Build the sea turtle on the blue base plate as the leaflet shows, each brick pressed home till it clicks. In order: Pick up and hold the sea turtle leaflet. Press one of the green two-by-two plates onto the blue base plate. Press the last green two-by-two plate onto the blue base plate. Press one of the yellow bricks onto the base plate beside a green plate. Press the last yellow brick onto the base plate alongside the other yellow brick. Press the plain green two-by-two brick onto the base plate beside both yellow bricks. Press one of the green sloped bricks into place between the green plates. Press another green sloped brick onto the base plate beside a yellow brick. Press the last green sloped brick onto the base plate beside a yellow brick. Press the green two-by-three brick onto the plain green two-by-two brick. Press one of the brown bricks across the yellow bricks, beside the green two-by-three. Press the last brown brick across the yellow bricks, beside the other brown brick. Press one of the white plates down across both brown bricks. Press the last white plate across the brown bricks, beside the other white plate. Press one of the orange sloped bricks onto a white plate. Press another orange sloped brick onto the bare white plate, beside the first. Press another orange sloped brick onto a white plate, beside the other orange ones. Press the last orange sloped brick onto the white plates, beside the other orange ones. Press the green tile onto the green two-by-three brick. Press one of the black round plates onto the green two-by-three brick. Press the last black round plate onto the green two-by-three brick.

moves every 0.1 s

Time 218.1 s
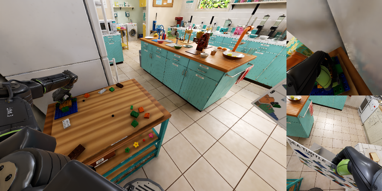C541 R658518283465591522593532517000t514540625i519553626m504554626r487552621l473551609e618518224 L356621375488598516585502552011t518471606i518435608m506456566r490458559l478459553e388553308 E524541

L499511499r500499498l500500498
L499513499499500500500t501487495
L499514499m500499499
L499514499
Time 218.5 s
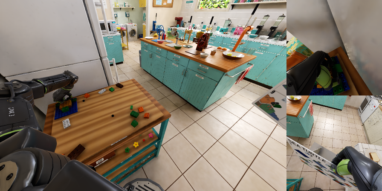C541 R658518284465591522593532517000t514540625i519553626m504554626r487552621l473551609e618518224 L356622376487598516585503552011t518471605i518434607m506456563r490457556l478459551e388554309 E524541

hold
hold
L499505499t500494499i501508498
L499497499t500500501i500501500
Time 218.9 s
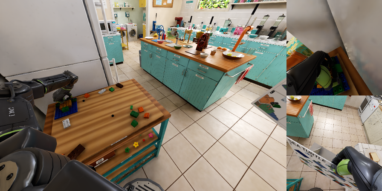C541 R658518284465591522593532517000t514540625i519553626m504554626r487552621l473551609e618518224 L356622376488598516585502552011t518471605i518435607m506455563r490457556l478459551e388553309 E524541

L499492499t500502500i500499500
Rt504519492r500499500 L499486499
L500478499t500501499
L501475498t500501500i500499500m500501505r500502503l500500503
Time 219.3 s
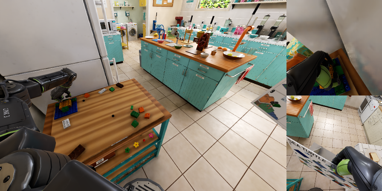C541 R658518283465591522593531517000t514540625i519553626m504554626r487552622l473551609e619517223 L356617375488598515585503552013t518473605i518434607m506455563r490457556l478459551e388552306 E524541

L500483498t499501501m500502507r500501503l500501503
Li500499501m500502507r500502506l501502506
Lt499501501m500500506r500501505
L500500500m500500504r500500504l500500503
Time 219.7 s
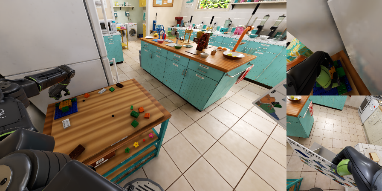C541 R658518283465591522593532517000t514540624i519553626m504554626r487552622l473551609e619517223 L356613375488598515585503552014t517474606i518433608m506457571r490459562l478461557e387552306 E524541

Li500499500m500500503r500500502l500500502
Lr500500502
L504498501500501500500
L510498505500502500500l501500501
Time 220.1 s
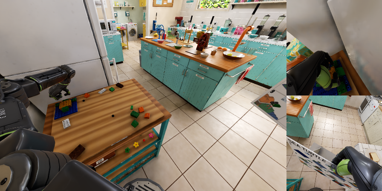C541 R658518283465591522593532517000t514540624i519553626m504554626r487552622l473551609e619517223 L357613375488598515586503552015t517474606i517432608m506457574r490459565l478461559e387552306 E524541

L514498507500506500500r500501501
L513499506500513500500
L511498504499517500500
L511498504499518500500
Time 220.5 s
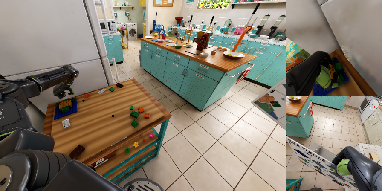C541 R658518283465591522593532517000t514540624i519553626m504554626r487552622l473551609e619517223 L363612378490598516593503537015t517474606i517432608m506457574r490460566l479461560e386552304 E524541

Ri501485493r500498499 L512499506499518500500
L513499507499518500500
Ri500486494 L515498507499518500500
Ri498488495 L516498508499519500500
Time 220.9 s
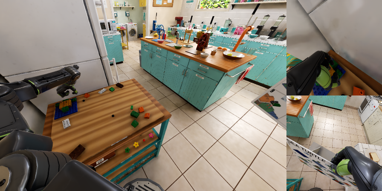C541 R658518283465591522593532517000t516540625i523552626m504553626r487552622l473551609e619517223 L369612382494599516599504510015t517474606i517432608m506457574r490460566l479461560e384552301 E524541

L516498508499519500500
L516498508499518500500
L517498508499518500500
L517498508499518500500
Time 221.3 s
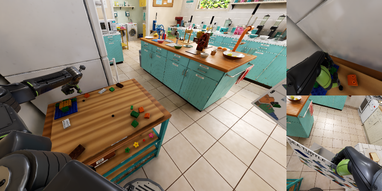C541 R658518283465591522593532517000t516540624i522553626m504554626r487552621l473551609e619517223 L375612385498599515599504486015t517474606i517432608m506457574r490460566l479461560e383553300 E524541

L516498508499518500500
L516498508499518500500
L516499508499518500500
L516499508499518500500
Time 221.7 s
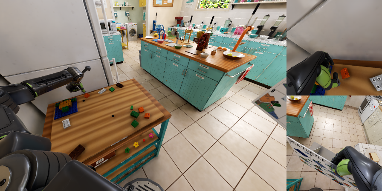C541 R658518283465591522593532517000t516540624i522553626m504554626r487552621l473551609e619517223 L383612390502599513590503456015t517474606i517432608m506457574r490460566l479461560e382553299 E524541

L517498509499518500500
L517498509499518500500
L517498509499518500500e502496502
L516498508499518500500e502496502
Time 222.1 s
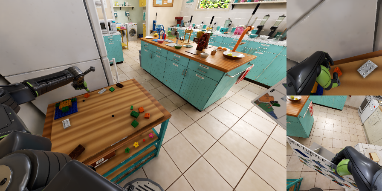C541 R658518283465591522593532517000t516540624i522553626m504554626r487552621l473551609e619518223 L391612394505599509575502434015t517474606i517432608m506457574r490460566l479461560e383553299 E524541

L517498508499518500500e503498503
L517499508499518501500e503500503
Rt501519493i498486494r501497499 L517497509500518501500e503499504
L517497509500518501500e503498503
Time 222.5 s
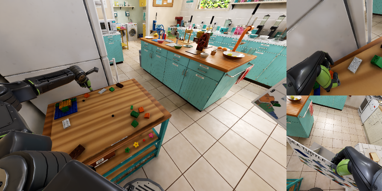C541 R658518283465591522593532517000t516540624i522553626m504554626r487552621l473551609e619517223 L397612397506600506557502418015t517474606i517432608m506457574r490460566l479461560e384552301 E524541

L516498508500518501500e504497505
L516499508500518502500e505496506
L517498508501519502500
L517498508500519501500
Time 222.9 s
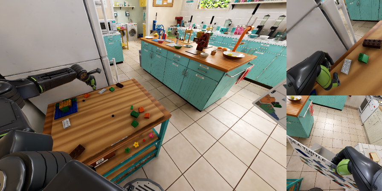C541 R658518283465591522593532517000t515540625i521553626m504554626r487552621l473551609e619517223 L406611402505600505528503404015t517474606i517432608m506457574r490460566l479461560e386550303 E524541

L517498508500518501500
L517498509500518501500
L517498508500518501500
L517498508500518501500
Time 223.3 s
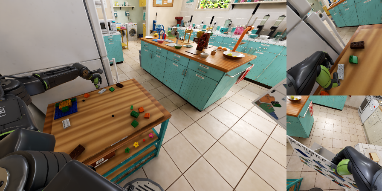C541 R658518283465591522593532517000t515540625i521553626m504554626r487552622l473551609e619517223 L413611405504600502501502400015t517474606i517432608m506457574r490460566l479461560e389550308 E524541

L517498508500518502500
L516499507500518502500
L515499507500518501500
L513498507500519501500
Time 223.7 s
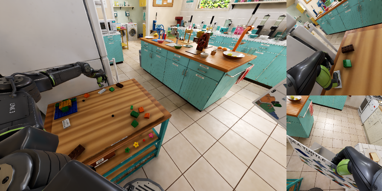C541 R658518283465591522593532517000t515540625i521553626m504554626r487552622l473551609e618517223 L420611409503600501475502403015t517474606i517432608m506457574r490460566l479461560e394550313 E524541

L512498506500519502500
L511499505500518502500
L512500505500516501500
L513500505500512501500
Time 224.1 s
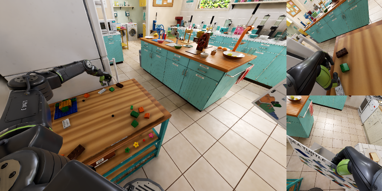C541 R658518283465591522593532517000t515540625i521553626m504554626r487552622l473551609e619517223 L425611412501600500453500412015t517474606i517432608m506457574r490460566l479461560e400552318 E524541

L511502505501507501500
L508506503
L504506501
L500502500500500500500
